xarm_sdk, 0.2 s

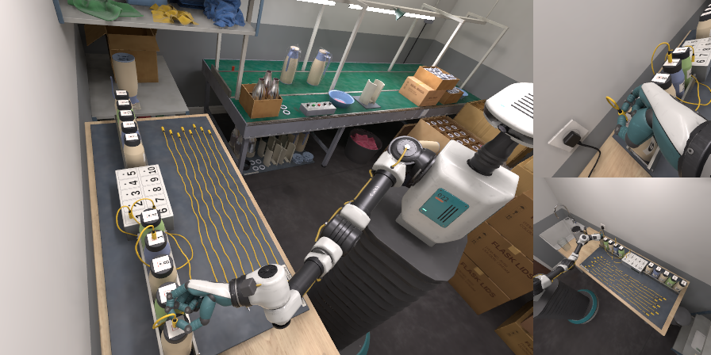R 780 -288 224, 87 5 -49, 6 -100 0, 1, tips 17 36 106, 18 59 107, 6 46 62, -10 43 56, -22 42 51. Base. Camera 874 -113 870, -62 -39 -68, -68 71 21
arm.set_servo_cartesian([780.1, -288.3, 224.1, 179.7, -60.7, 3.9])
arm.set_gripper_position(7)
arm.move_thumb(17.4, 36.5, 105.9)
arm.move_index(18.4, 59.0, 107.1)
arm.move_middle(6.2, 45.6, 62.1)
arm.move_ring(-10.1, 43.4, 56.0)
arm.move_little(-21.9, 42.0, 50.7)
base.move(0.0, 0.0, 0.0)

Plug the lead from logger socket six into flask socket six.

arm.set_servo_cartesian([780.8, -288.3, 222.9, 177.6, -60.0, 5.7])
arm.set_gripper_position(0)
arm.move_thumb(18.4, 46.5, 100.4)
arm.move_index(20.4, 50.0, 102.6)
arm.move_middle(6.2, 44.6, 63.1)
arm.move_ring(-10.4, 43.7, 55.5)
arm.move_little(-21.3, 41.2, 51.3)
